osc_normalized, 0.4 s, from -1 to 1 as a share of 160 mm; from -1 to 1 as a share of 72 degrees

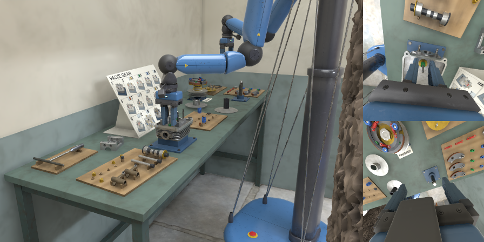R 562 -393 265, 0 0 -100, 0 -100 0, 94. L 321 481 110, 0 0 -100, 98 20 0, 28. Base. Camera -434 1403 484, 57 -76 -30, -80 -60 0

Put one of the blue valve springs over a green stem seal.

[0.000, 0.000, 0.000, 0.000, 0.000, 0.000, -1.00, -0.003, -0.003, 0.091, 0.000, 0.000, 0.000, 0.37, 0.000, 0.000, 0.000]
